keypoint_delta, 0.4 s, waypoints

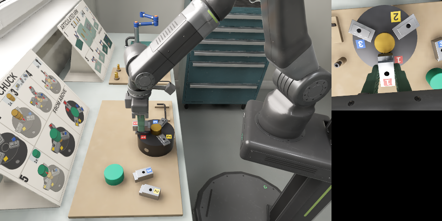R -59 501 535, 0 100 0, 6 0 -100, 26. Base. Camera 602, 2 64 77, 100 -4 0

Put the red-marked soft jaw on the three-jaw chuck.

R499507500500499491499499510 B500500500
